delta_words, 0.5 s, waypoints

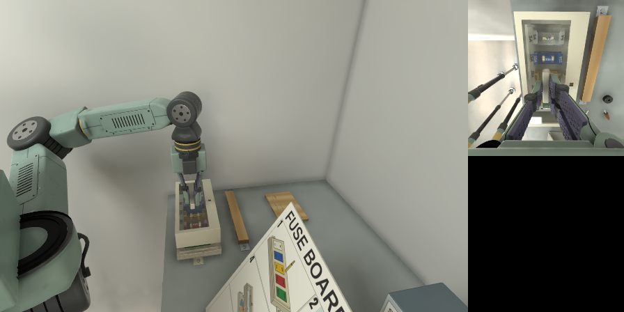R -107 417 556, 0 100 0, 98 0 19, 12. Base. Camera 524, 1 46 89, 100 -2 0

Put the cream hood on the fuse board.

R down 9 close 12
